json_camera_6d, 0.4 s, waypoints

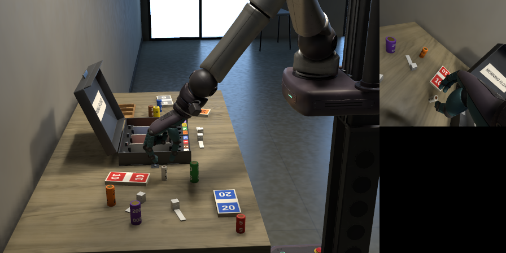R -74 85 1406, 1 93 37, -100 3 -3, 30, tips 15 24 124, 23 69 126, 6 69 125, -10 40 66, -22 39 59. Base. Camera 671, -1 -93 -37
{"arm": {"position": [-0.074, 0.085, 1.406], "rotation": [0.043, 0.369, -0.929, -0.999, 0.029, -0.035], "gripper": 0.030, "thumb": [0.015, 0.024, 0.124], "index": [0.023, 0.069, 0.126], "middle": [0.006, 0.069, 0.125], "ring": [-0.010, 0.040, 0.066], "little": [-0.022, 0.039, 0.059]}, "base": [0.000, 0.000, 0.000]}

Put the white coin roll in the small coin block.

{"arm": {"position": [-0.071, 0.110, 1.416], "rotation": [0.043, 0.369, -0.928, -0.999, 0.029, -0.035], "gripper": 0.020, "thumb": [0.015, 0.030, 0.124], "index": [0.023, 0.063, 0.126], "middle": [0.006, 0.064, 0.125], "ring": [-0.010, 0.040, 0.066], "little": [-0.021, 0.039, 0.059]}, "base": [0.000, 0.000, 0.000]}
